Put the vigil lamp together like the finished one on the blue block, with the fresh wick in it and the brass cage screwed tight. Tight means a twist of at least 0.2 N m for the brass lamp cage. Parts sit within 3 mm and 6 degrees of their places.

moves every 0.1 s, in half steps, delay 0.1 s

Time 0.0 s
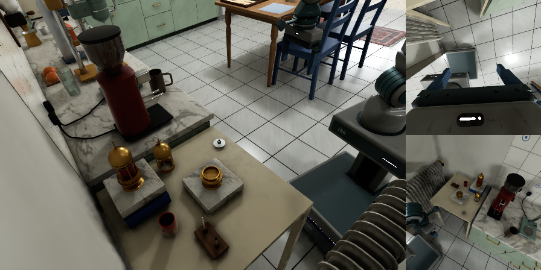C543 R570602441500600500453500588110e656529434

hold
B501500495
B505500482
B510500464
R498500501 B514499447
B517499435
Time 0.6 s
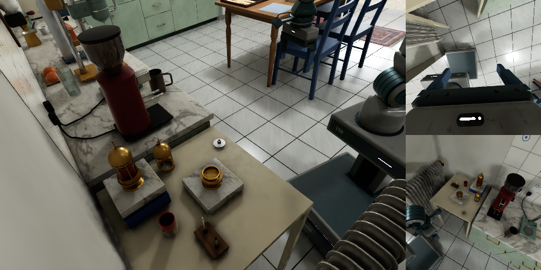C543 R568602446500600500459500591110e654529434

R500500503 B519499430
B519499432
B517499437
B514499447
B510499463
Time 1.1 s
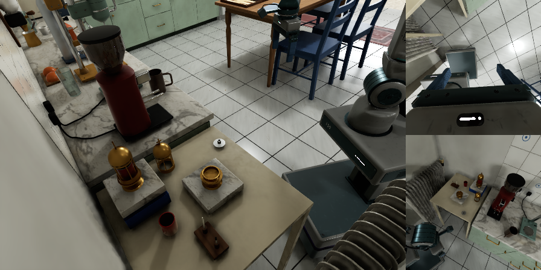C543 R563603468500600500481500598110e644529435

B505500482
R500500497 B506500495
B515500497
B529500491
B542499484
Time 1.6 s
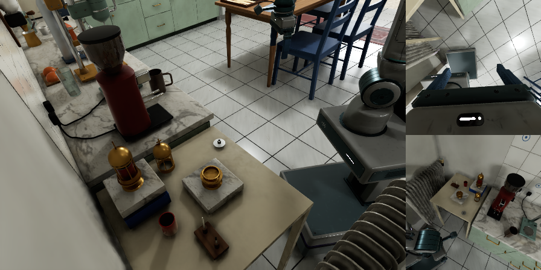C543 R560602472500600500487500599110e639529436

B552499479
R498500501 B560498477
B564498476
B565498475
B562499478
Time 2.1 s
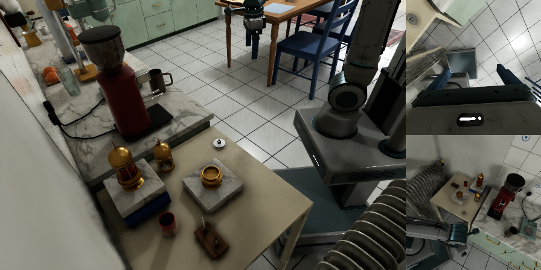C543 R534603477500600500495500600110e612529434

B557499480
B548499482
B536499485
B522499492
B509500498
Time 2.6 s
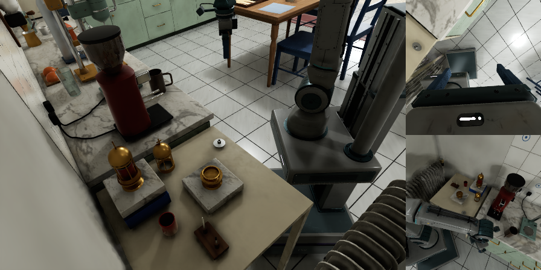C543 R511603483501600500502500600110e585529435

hold
hold
hold
hold
hold
R493504480500500500460 B500500500
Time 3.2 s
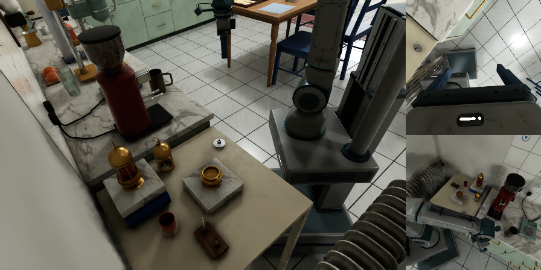C543 R511603482500600500502500600110e583529435

R487508458500500500460
R479514426500498500465
R472516407
R468518395500496500500
R467516390
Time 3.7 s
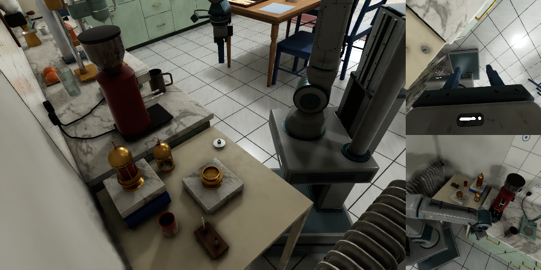C543 R506605469500600500501500600060e585529433

R467516390498496501500
R466516389497496500500
R464514390499496498500
R466514392500496500500
R467514390498496501500
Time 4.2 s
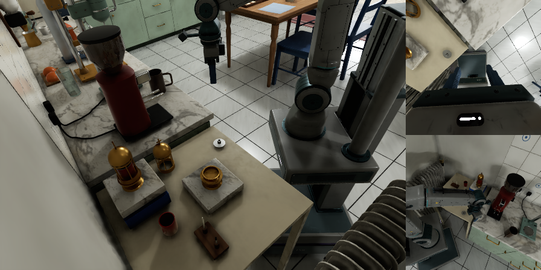C543 R498609440501600501497499600060e582529432

R467514390498494501500
R464514390
R466514389498496501500
R467514390498494501500
R467514390
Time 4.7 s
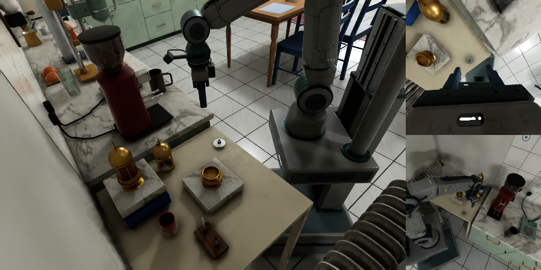C543 R489613412500600501494499600060e571530431

R466514392500494500500
R466516392
R466516392498496501500
R467518390497494500500
R468518392
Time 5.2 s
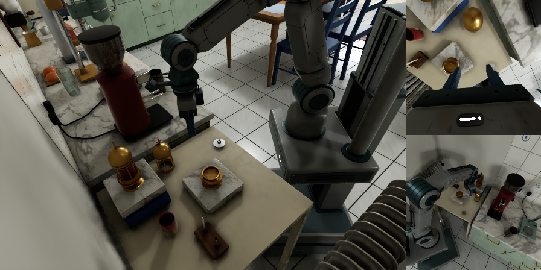C543 R480617383500600501489499599060e553535426

R467520393498496501500
R466522392498496501500
R466524392498496501500
R467528393498496501500
R469532396498496501500
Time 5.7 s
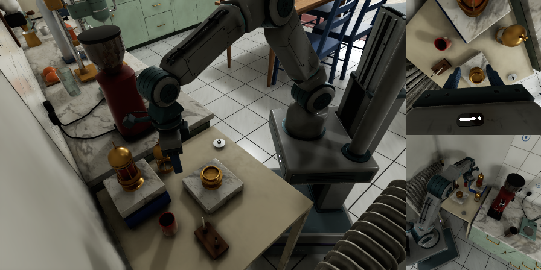C543 R471622355500600500485500599060e535546412

R469540404500496500500e446570436
R472546414
R480544438
R489538464
R494528485498498501500
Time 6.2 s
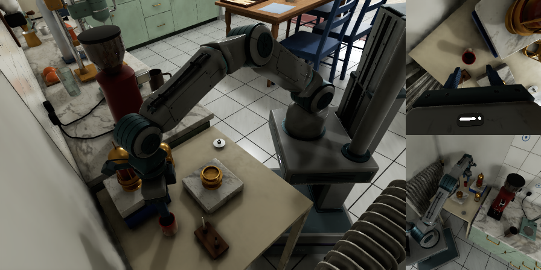C543 R464633331501600501483499598060e522563396

R498520494
R502512499
R500506500
hold
hold
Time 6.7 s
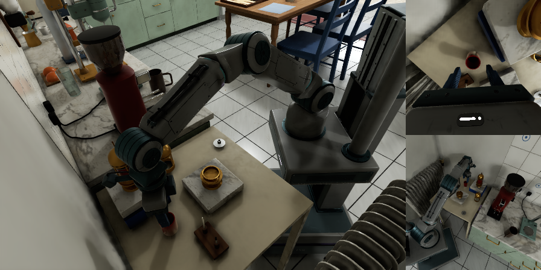C543 R463637329500600500482500598060e521566394

hold
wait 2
R500520500
R497542500
R497560500
R497562500
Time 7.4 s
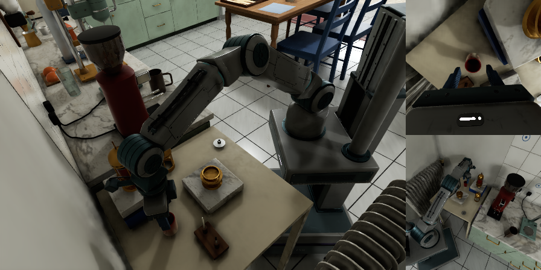C543 R463643329500600500482500598060e520567394

R500548500
R500526500
R500508500
R500502500
hold
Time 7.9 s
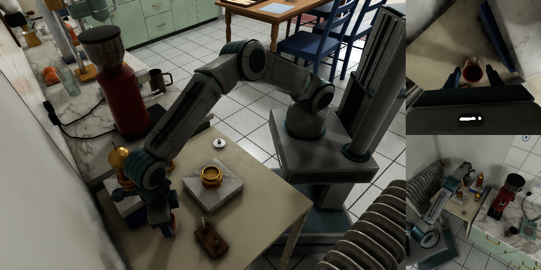C543 R463652329500600500482500598060e518570393

hold
R500500500500500500480
R500500500
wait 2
R500496500
R501478502500500500496
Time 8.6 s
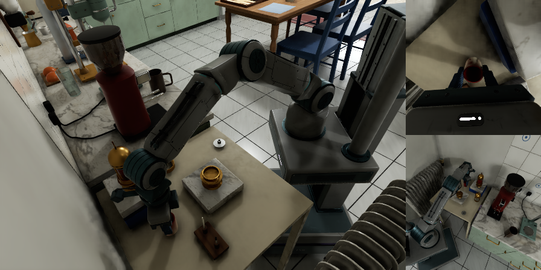C543 R463652329500600500482500598043e518570393

R506456505
R521430522
R535416539
R551418557
R561430570
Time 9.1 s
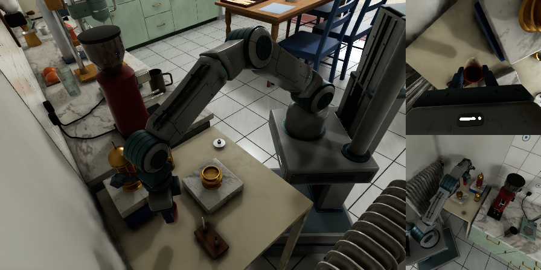C543 R467639333500600500482500598043e523561397

R571446577
R574458582500500500500
R574474582
R571486577
R556500560
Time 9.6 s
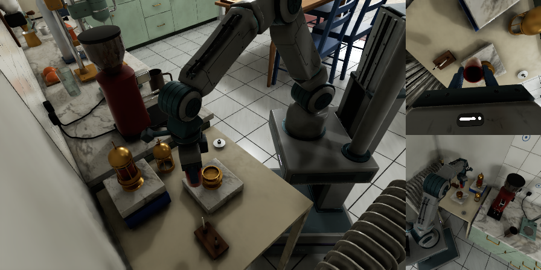C543 R484626352499600499482501598043e542542414

R538512542
R518518521
R509516509
R502512503
R501508502
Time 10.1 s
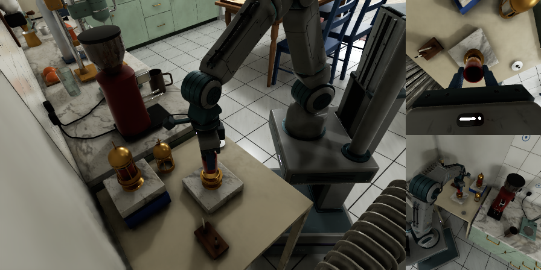C543 R493628362500600500482500598043e552537419

R500504500
hold
hold
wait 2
R498510501
R498520501
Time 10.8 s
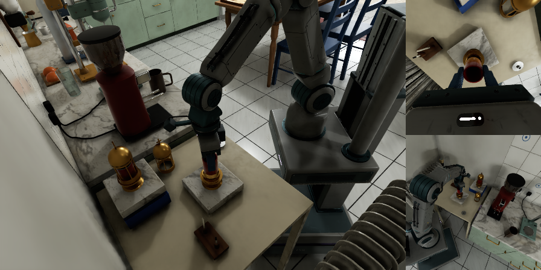C543 R493630362500600500482500598043e551537419

R498526501
R500524500
R500518500
R500512500
R500506500
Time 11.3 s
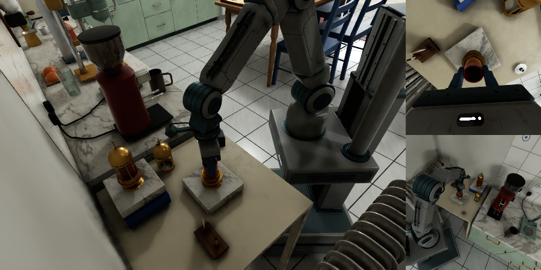C543 R493635362500600500482500598043e549538418

hold
hold
R500502500500500500515
hold
hold
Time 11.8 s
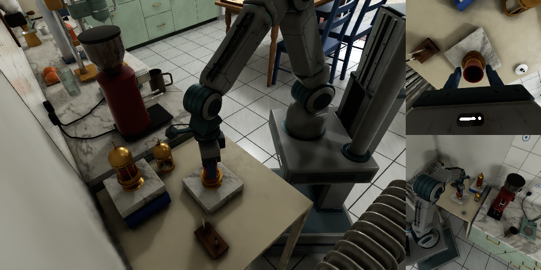C543 R493636362500600500482500598058e549538418

hold
R501488502
R501468502
R501450509
R503442525
R508454551
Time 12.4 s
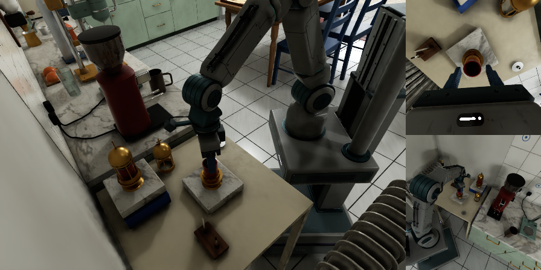C543 R493629363500600500482500598058e551537419

R513482582
R517512601
R516534607
R515548603
R516556600
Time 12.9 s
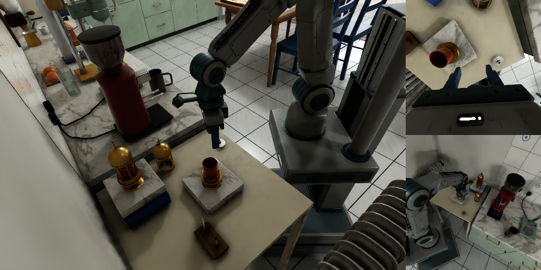C543 R497629386500600499482501598058e564532426

R514562594
R512566585
R509562567
R507550544
R505536524
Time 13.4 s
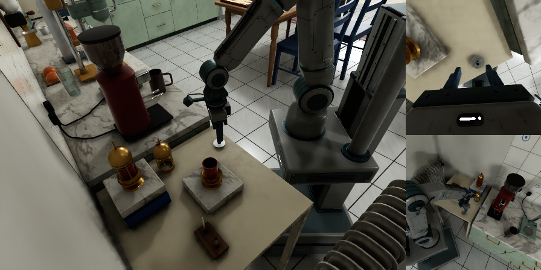C543 R500645407500600499482501598058e565531430

R501524512
R499516506
R501510502
R500506500
hold
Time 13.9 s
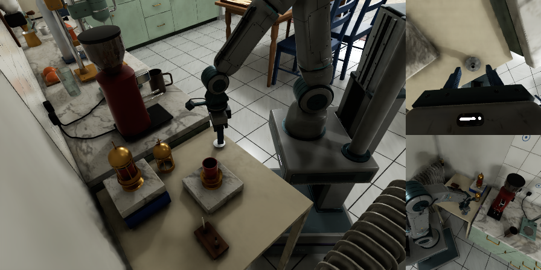C543 R501650410500600500482500598058e562532430

hold
hold
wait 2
R502518499500500500470
R500534497
R500536497
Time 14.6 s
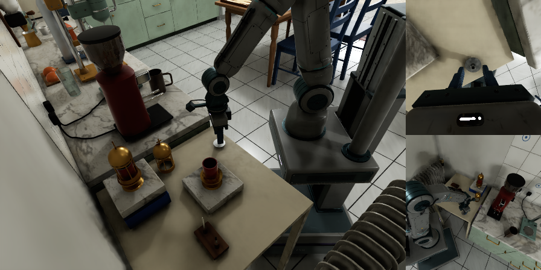C543 R501653409500600500482500598030e561533430

R500522500
R503510500
R500504500
hold
hold
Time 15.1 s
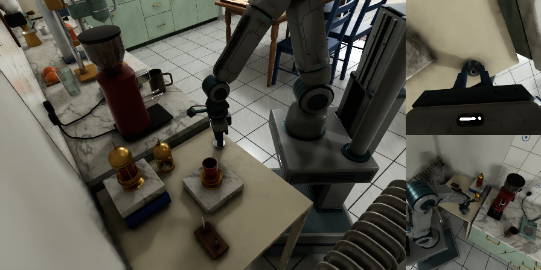C543 R501657409500600500482500598028e556534430

R500498500501500502481
hold
R500500500500500500500
hold
R500498500
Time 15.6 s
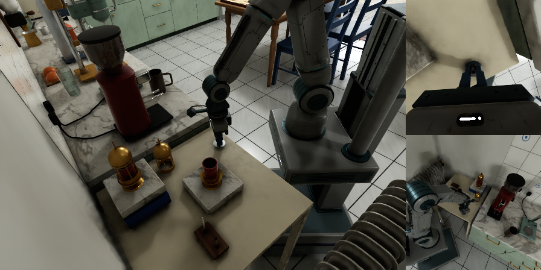C543 R501657409500600500482500598012e557534430

R500480497
R500460493
R497436475
R493420453
R491416433
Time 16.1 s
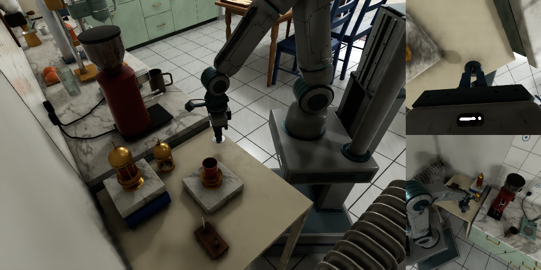C543 R500647406500600500482500598012e562532430

R489422424
R487430418
R486434413
R485440407
R485448405
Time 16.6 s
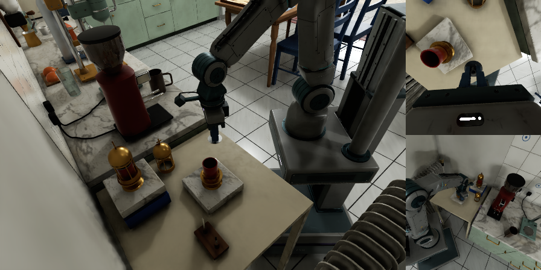C543 R497628385500600500482500598012e565532427

R486462406e454514481
R486476413
R489496434
R493514456
R497520480
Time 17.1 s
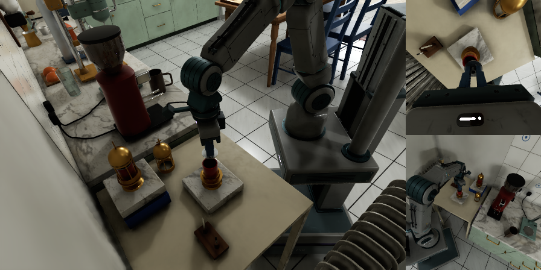C543 R494622363500600500482500598012e555535421

R498518494
R500510500
R500506500
R500504500
hold
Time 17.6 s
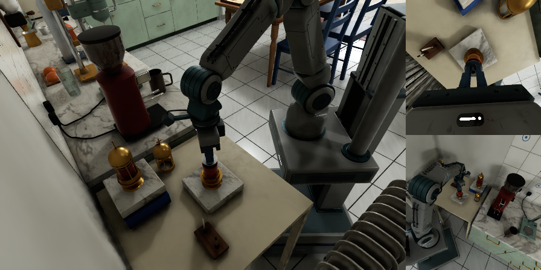C543 R493625362500600500482500598012e552536420

hold
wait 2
R500510500
R500520503
R500520503
R501514502
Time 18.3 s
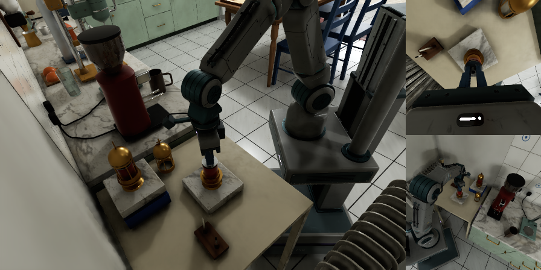C543 R493628362500600500482500598012e551537420

hold
R500502500
hold
hold
R500500500500500500518
hold
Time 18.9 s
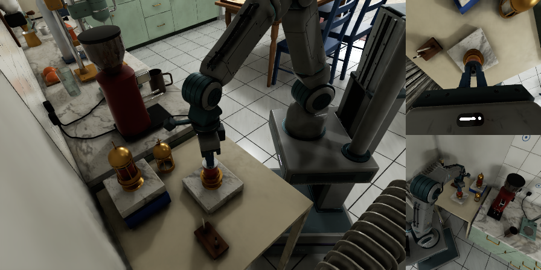C543 R493629362500600500482500598013e551537419

hold
R500500500
R500492500
R499476498
R498464484
R495462459500496500500
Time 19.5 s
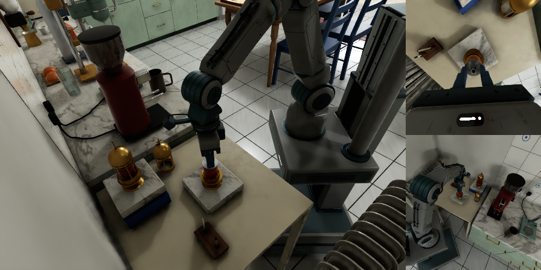C543 R493627362500600500482500598030e552536420

R489474431500494500500
R485492412500492500500
R484508403500490500500
R484520400499488498500
R486528406499490498500
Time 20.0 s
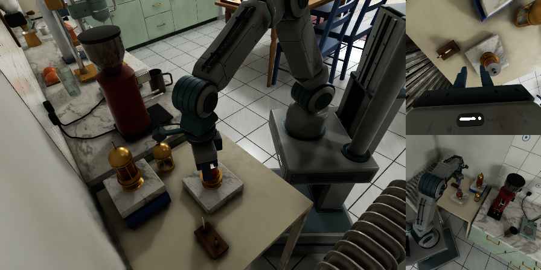C543 R490622344500600500476500597030e543542411

R487536421500492500500
R490536443
R494532465498496501500
R497524482
R500518493
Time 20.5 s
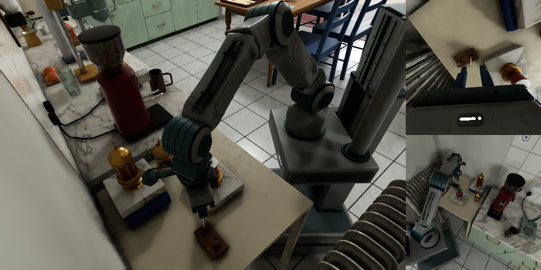C543 R488631326500600500470500595030e534552398

R500514497
R500510500
hold
hold
hold
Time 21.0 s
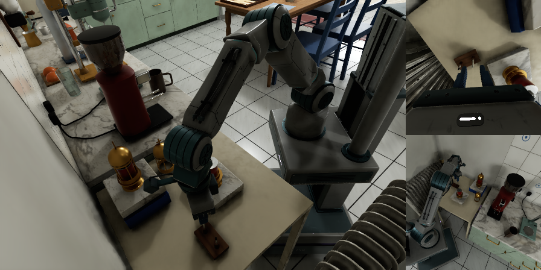C543 R487634325500600500469500595030e533554397

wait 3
R502516499500500500486
R502532499
R502534499
R502520499
R500508500
